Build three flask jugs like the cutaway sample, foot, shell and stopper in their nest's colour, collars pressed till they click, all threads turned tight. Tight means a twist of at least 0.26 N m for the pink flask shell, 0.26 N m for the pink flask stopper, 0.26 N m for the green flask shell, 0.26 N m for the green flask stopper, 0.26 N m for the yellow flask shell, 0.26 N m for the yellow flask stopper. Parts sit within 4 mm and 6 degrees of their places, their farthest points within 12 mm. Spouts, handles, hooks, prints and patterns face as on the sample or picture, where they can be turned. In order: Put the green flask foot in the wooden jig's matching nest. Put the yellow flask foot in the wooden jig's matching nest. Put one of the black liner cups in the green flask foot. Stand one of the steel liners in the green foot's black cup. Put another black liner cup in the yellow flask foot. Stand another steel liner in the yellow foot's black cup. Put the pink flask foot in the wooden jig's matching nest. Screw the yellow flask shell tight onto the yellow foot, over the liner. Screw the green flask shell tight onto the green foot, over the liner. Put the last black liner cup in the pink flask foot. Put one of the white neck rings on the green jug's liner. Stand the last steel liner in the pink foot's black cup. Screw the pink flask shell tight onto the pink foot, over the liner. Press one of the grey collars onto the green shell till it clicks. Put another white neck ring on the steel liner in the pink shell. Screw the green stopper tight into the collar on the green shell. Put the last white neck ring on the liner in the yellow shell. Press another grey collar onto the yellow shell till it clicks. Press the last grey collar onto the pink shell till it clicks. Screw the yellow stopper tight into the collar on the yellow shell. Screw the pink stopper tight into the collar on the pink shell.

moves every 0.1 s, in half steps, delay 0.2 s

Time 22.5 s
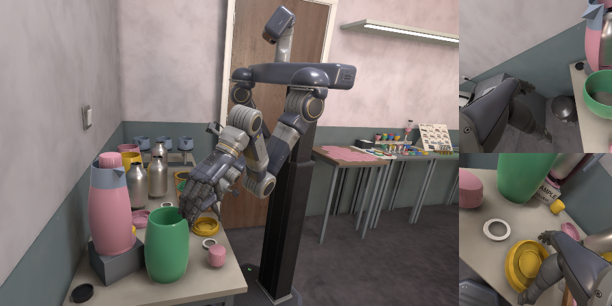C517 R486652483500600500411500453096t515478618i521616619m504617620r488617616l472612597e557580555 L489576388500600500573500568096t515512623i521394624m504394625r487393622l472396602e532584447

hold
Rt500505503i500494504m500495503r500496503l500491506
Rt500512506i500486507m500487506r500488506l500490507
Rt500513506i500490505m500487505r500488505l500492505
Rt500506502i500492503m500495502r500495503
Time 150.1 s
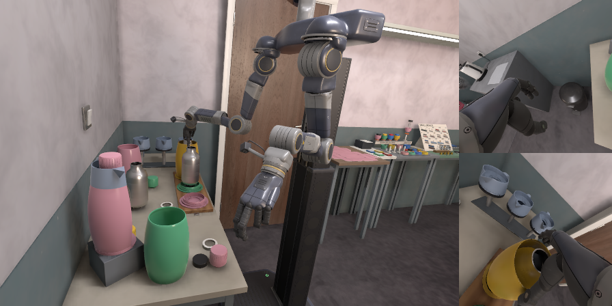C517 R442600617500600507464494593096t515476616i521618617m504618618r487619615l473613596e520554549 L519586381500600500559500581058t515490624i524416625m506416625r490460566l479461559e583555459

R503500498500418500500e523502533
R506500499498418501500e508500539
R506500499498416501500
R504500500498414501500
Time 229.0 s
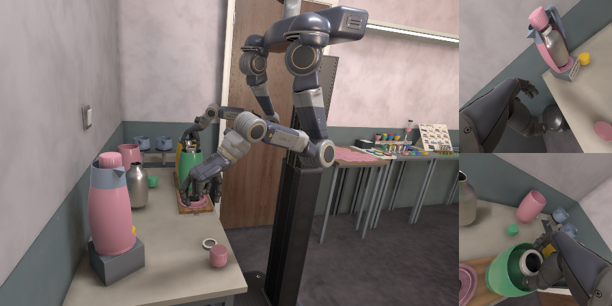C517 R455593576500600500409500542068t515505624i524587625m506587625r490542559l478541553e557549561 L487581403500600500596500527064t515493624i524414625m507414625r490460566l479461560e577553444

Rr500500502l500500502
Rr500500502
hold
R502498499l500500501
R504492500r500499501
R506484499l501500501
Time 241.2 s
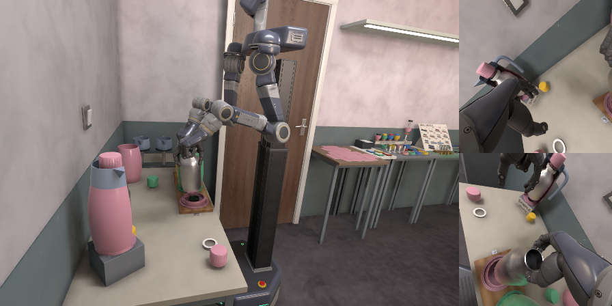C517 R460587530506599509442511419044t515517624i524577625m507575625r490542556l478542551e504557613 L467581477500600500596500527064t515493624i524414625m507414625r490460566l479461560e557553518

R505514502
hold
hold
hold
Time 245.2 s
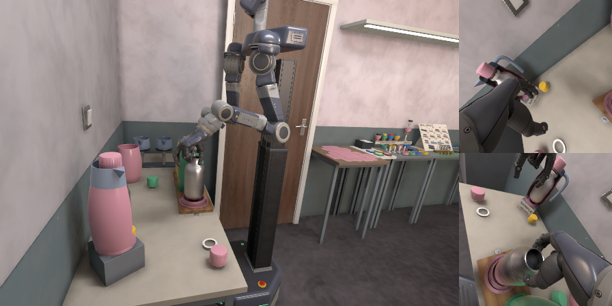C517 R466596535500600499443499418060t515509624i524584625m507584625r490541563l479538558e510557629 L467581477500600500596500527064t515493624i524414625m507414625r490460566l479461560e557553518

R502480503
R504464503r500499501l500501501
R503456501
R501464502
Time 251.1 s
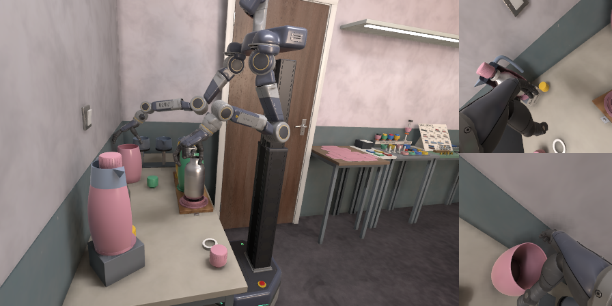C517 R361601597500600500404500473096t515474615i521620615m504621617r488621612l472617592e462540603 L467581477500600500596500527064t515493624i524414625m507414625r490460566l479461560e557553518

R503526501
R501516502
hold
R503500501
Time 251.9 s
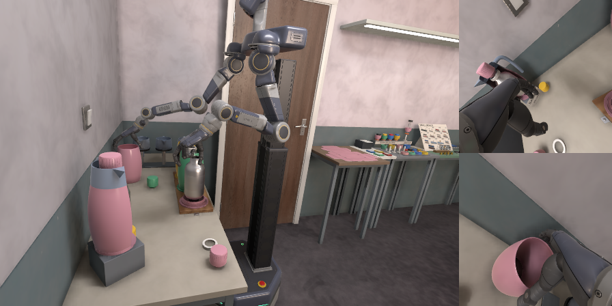C517 R361609597500600500404500473096t515474615i521620616m504620617r488621613l472617592e461539605 L467581477500600500596500527064t515493624i524414625m507414625r490460566l479461560e557553518

Rt500507504i500495503m500499500r500495503l500495503
Rt500503500i500496501m500498499r500495502l500496503
Rt500509501i500492502m500497499
Rt500502499i500495501m500498500
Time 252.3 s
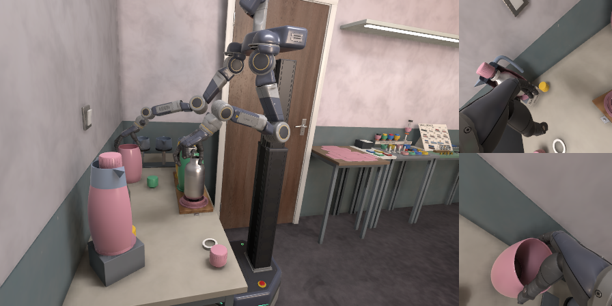C517 R361609598499600500404499473096t515479620i521612622m504612623r487609620l472606601e461539605 L467581477500600500596500527064t515493624i524414625m507414625r490460566l479461560e557553518

R503500501m500498501
Rt499502500m500497501
Rt499507502i500494503m500495502r500497500l500499501
Rt499508503m500495502
R503494501t499508503i500492503m500494502r500498501
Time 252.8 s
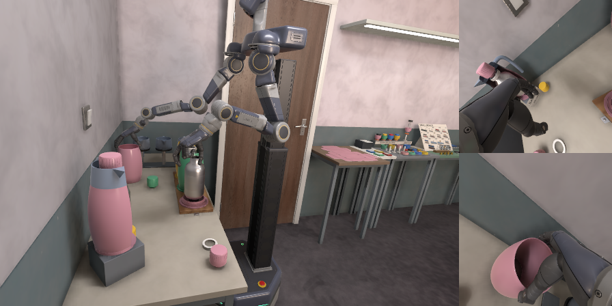C517 R361609597499600500404499473096t515481618i521610622m504611623r487606621l472603603e461540605 L467581477500600500596500527064t515493624i524414625m507414625r490460566l479461560e557553518

R503484501t499509503i500491503r500497501
R502466499t499510502i500491503
R505446497t498511502i500491503m500493501
R518432487t498512502i500490503r501497501
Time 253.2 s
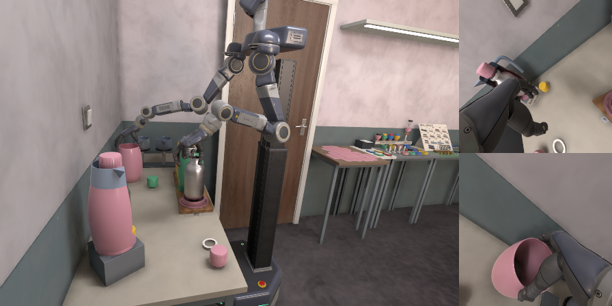C517 R361607597500600500404500473096t516482620i521610622m504611624r487606622l472602603e461540605 L467581477500600500596500527064t515493624i524414625m507414625r490460566l479461560e557553518

R535428473t497512503i500489504e534514474
R549432461t497513503i499488504m500492502r501496501e542518472
R558438456t497515503m500491502
R564452450t498517504i499488504
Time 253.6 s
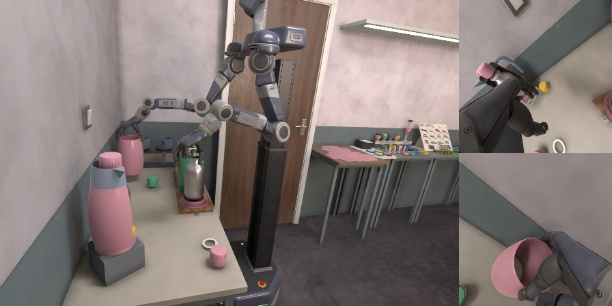C517 R366592593499600500404499473096t516483620i521610622m504611623r487606622l472602603e467543601 L467581477500600500596500527064t515493624i524414625m507414625r490460566l479461560e558553518

R568474446
R560490452
R543496467
R524498482
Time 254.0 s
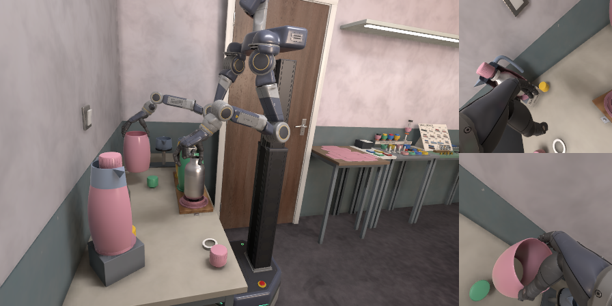C517 R380584581499600500404499473096t515483620i521610622m504611624r487606622l472602603e479548598 L467581477500600500596500527064t515493624i524414625m507414625r490460566l479461560e557553518

R510500494
R504500500
hold
hold
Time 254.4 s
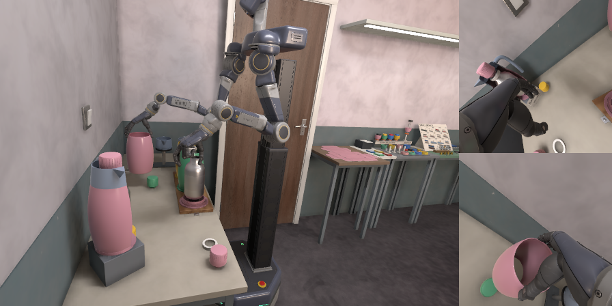C517 R384584578500600500404500473096t515483621i521610622m504611624r487606622l472602603e484550598 L467581477500600500596500527064t515493624i524414625m507414625r490460566l479461560e557553518

B499500500
Rt497516503m501491501r501495501 B491501500
B476502500
B461502500
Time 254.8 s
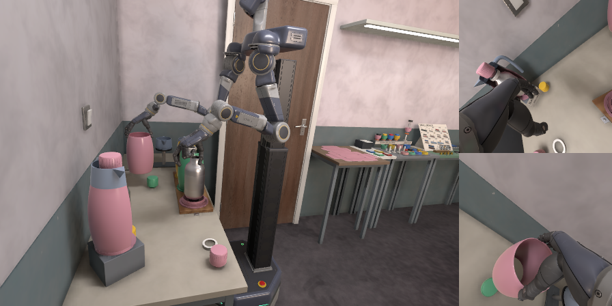C517 R384584578500600500404500473096t515483621i521610622m504611624r487606622l472602603e484550598 L468581477500600500596500527064t515493624i524414625m507414625r490460566l479461560e557553518

B451503500
B449503501
B455503501
B468502500
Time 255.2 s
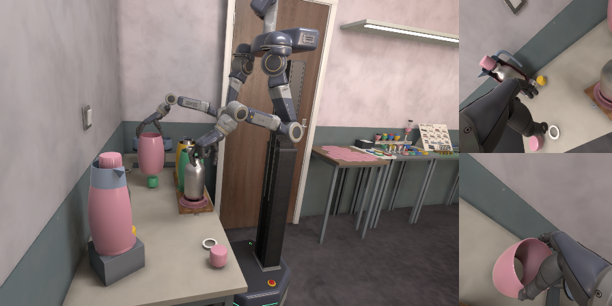C517 R402584581500600500404500473096t515483621i521610622m504611623r487606621l472602603e499550602 L486581480500600500596500527064t515493624i524414625m507414625r490460566l479461560e574553520

B485501500
hold
hold
hold
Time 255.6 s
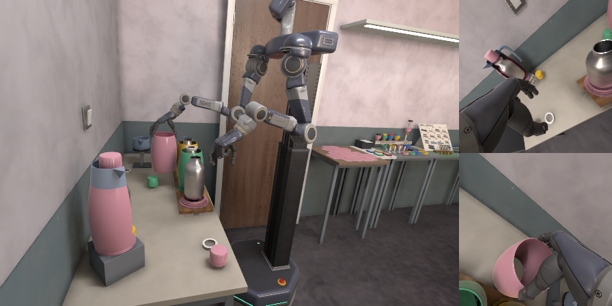C517 R415583584499600500404499473096t515483621i521610622m504611623r487606621l472602603e513550604 L499580483499600500596501527064t515493624i524414625m507414625r490460566l479461560e587553524

hold
hold
Rt497514503r501494502
hold
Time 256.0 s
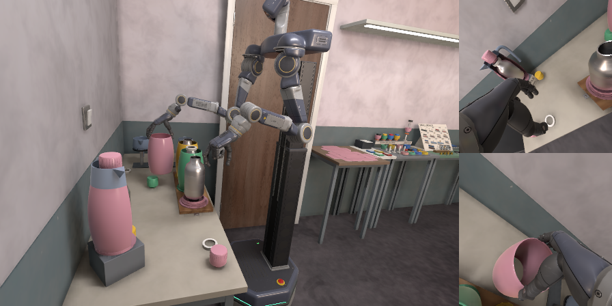C517 R412585583500600500404500473096t515483621i521610622m504611623r487606621l472602603e512550604 L496581482500600500596500527064t515493624i524414625m507414625r490460566l479461560e586553523

hold
hold
R501486502500496500500 L501496493500496500500
R505464502500490500500 L506492483500490500500
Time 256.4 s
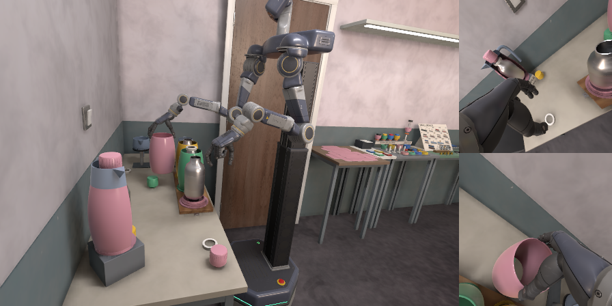C517 R413584583500600500404500473096t515483621i521610622m504611623r487606622l472602603e513550604 L497581483500600500596500527064t515493624i524414625m507414625r490460566l479461560e586553524

R505436502500484500500 L506486467500482500500
R504416503500478500500 L506482453500474500500
R501404502498472501500 L503480443500468500500
R500400500500470500500 L501480437500466500500
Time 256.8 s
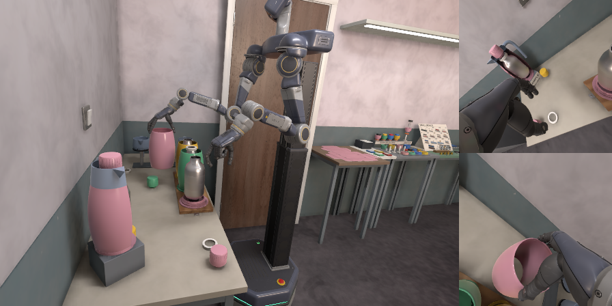C517 R413574583500600500407500464096t515483621i521610622m504611623r487606622l472602603e510549603 L497579477500600500593500537064t515493624i524414625m507414625r490460566l479461560e583554525

R503400498500470500500 L501480437498466501500
R509406495500472500500 L504480438498468501500
R519416489500472500500 L505480440500470500500
R528426480500470500500 L505480447500472500500
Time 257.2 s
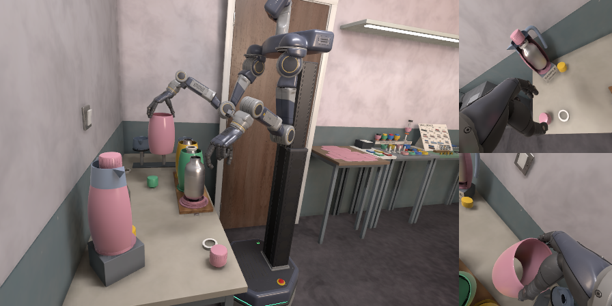C517 R414553583499600500417499444096t515483621i521610622m504611623r487606622l472602603e500543601 L497575463500600500581500559064t515493624i524414625m507414625r490460566l479461560e567557529

R536440470499470498500e479474480 L504486463499478498500
R544452464499470498500 L503490477497488499500
R553464456500470500500 L501494490498494501500
R560476448500470500500
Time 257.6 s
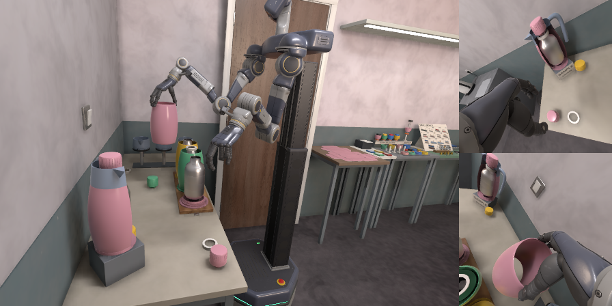C517 R420538577499600500432500426096t515483621i521610622m504611623r487606622l472602603e493537598 L497572453500600501568499573064t515493624i524414625m507414625r490460566l479461560e550556530

R568486441499472498500 L503498501
R574494436499472498500
R577500434500470500500
R577502434498470501500t499514503i499489504
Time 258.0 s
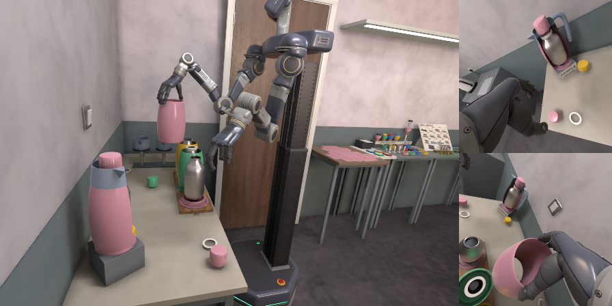C517 R433534565500600500450500413096t515483621i521610622m504611623r487606622l472602603e495537594 L497571452500600500567500574064t515493624i524414625m507414625r490460566l479461560e548555530

R576506435497470499500
R576510435499472498500e534508483
R576516435500472500500
R574520436500470500500
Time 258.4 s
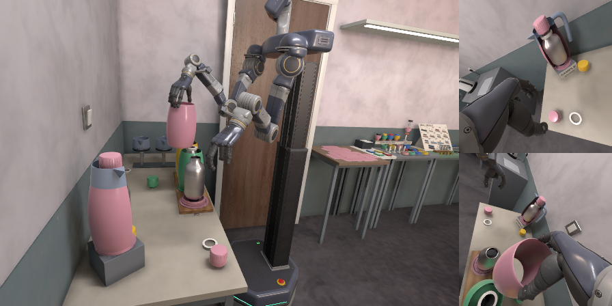C517 R450535549499600499472499404096t516483621i521611622m504611624r487605622l472602603e502540591 L497571451500600500567500574064t515493624i524414625m507414625r490460566l479461560e548555530

R567526444500474500500
R555534455499480498500
R532546475499488498500
R512552493
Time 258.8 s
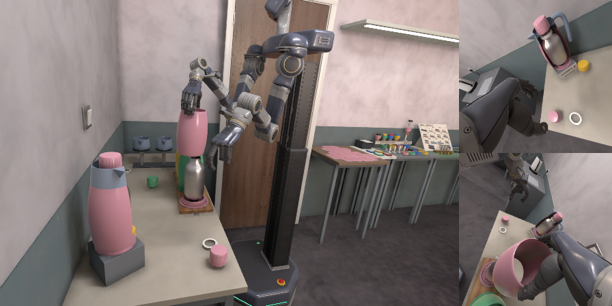C517 R465540535499600500492500400096t516483621i521611622m504610624r487605622l472602603e510542589 L497571451500600500567500574064t515493624i524414625m507414625r490460566l479461560e548555530

R504542503498498501500t497514503
R502526503
R502512503
R501502502
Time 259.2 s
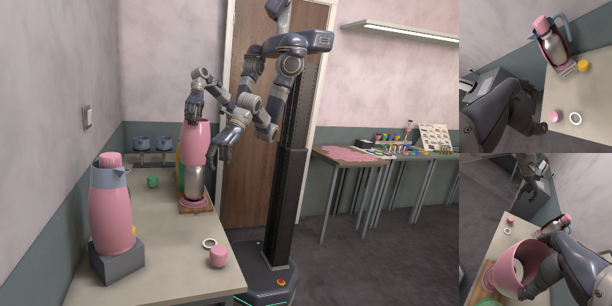C517 R468550533500600499496499400096t516483621i521611622m504610624r487605622l472602603e515546593 L497571451500600500567500574064t515493624i524414625m507414625r490460566l479461560e548555530

R501498502
hold
hold
hold
hold
